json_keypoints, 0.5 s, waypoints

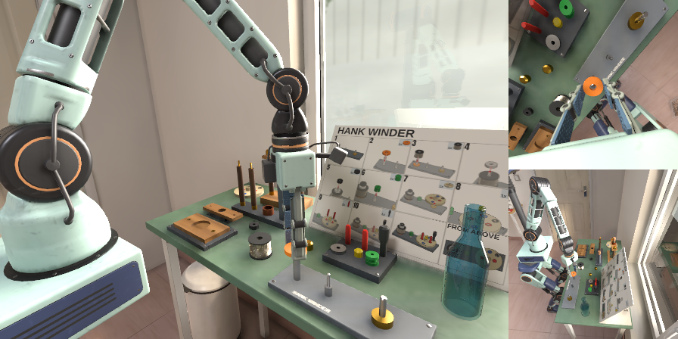R 332 -229 876, 1 0 -100, -70 -71 0, 42. Base. Camera -71 -485 1157, 73 62 -27, 63 -77 -8
{"arm": {"points": [331.6, -229.4, 995.7, 354.4, -207.3, 875.9, 310.4, -251.6, 875.6]}, "base": [0.0, 0.0, 0.000]}

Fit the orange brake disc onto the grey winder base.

{"arm": {"points": [331.0, -229.3, 960.3, 352.8, -208.4, 840.5, 311.1, -250.4, 840.2]}, "base": [-0.2, -0.2, 0.000]}
